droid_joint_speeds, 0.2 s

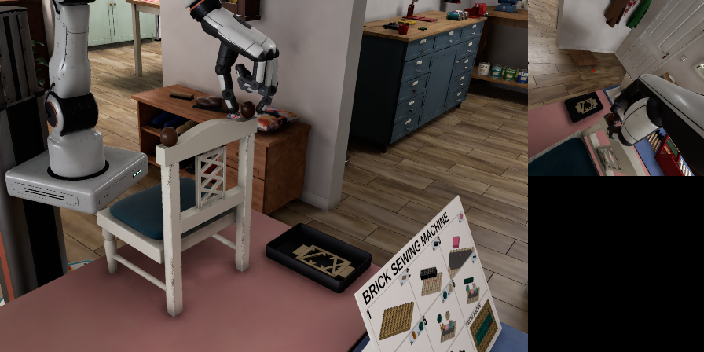R joints 26 9 78 3 76 -66, 636 -174 1147, 1 -1 -100, 98 22 1, 18, tips 16 38 176, 28 93 179, 9 63 105, -14 57 94, -30 56 84. Torso joints 410. Base. Camera 955 -1099 1460, -26 86 -44, 95 31 5

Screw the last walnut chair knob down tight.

[0.00, 0.00, 0.00, 0.00, 0.00, 0.00, 0.96, -0.042, 0.037, 0.000, 0.042, -0.032, 0.001, 0.000, 0.000, 0.000, 0.000, 0.000, 0.000, 0.000, 0.000, 0.000, 0.000, 0.000, 0.000, 0.00]
